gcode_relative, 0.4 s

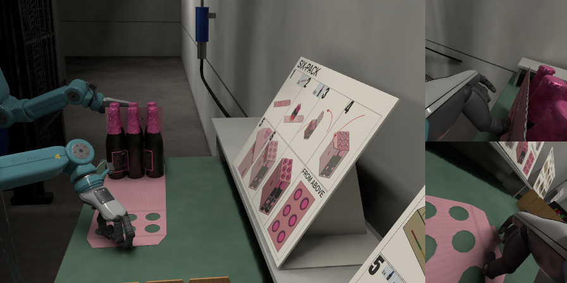R 531 -310 2, 6 -8 -99, 63 -77 10, 31, tips 16 16 107, 15 80 108, 6 43 74. L 554 205 130, 55 -57 -61, -72 -70 0, 43, tips 15 -7 120, 15 -87 121, 6 -43 74. Base. Camera 637 -1150 540, 12 94 -33, 99 -13 2

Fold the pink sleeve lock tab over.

T1 G91 G1 X0.0 Y0.0 Z0.0 A0.0 B0.0 C0.0 S26.6
T1 M100 (index) 0.2 -1.8 -1.0
T2 G91 G1 X0.0 Y-1.0 Z0.2 A0.0 B0.0 C0.0 S44.3
